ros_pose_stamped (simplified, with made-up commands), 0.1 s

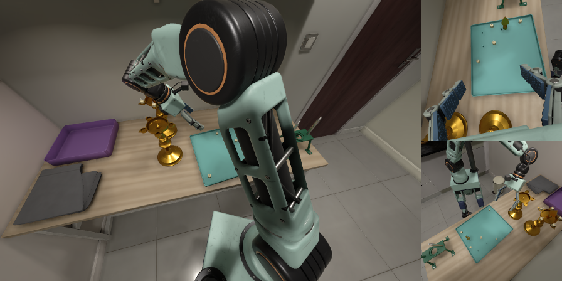R 440 318 1069, 36 -44 -82, -78 -63 -1, 114. Base. Camera -6 151 1504, 61 13 -78, 21 -98 0
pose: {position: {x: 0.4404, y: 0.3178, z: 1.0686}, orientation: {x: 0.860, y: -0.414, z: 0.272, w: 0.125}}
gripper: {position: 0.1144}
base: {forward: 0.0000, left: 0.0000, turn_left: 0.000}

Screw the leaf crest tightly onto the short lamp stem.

pose: {position: {x: 0.4517, y: 0.2845, z: 1.0606}, orientation: {x: 0.831, y: -0.483, z: 0.238, w: 0.137}}
gripper: {position: 0.0749}
